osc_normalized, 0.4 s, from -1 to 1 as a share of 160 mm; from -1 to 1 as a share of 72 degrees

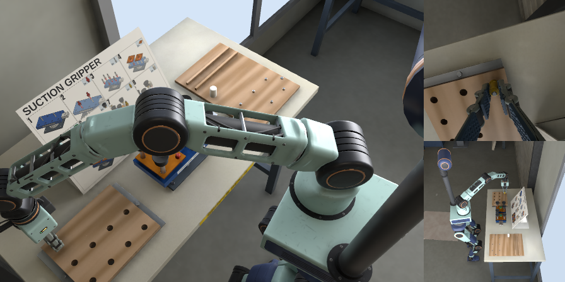R 562 387 852, 0 0 -100, 99 -14 0, 17. Base. Camera 43 483 1794, 29 -50 -82, -86 -51 0

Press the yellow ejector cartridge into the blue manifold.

[-0.012, -0.040, 0.319, 0.000, 0.000, 0.000, 1.00, 0.000, 0.000, 0.000]
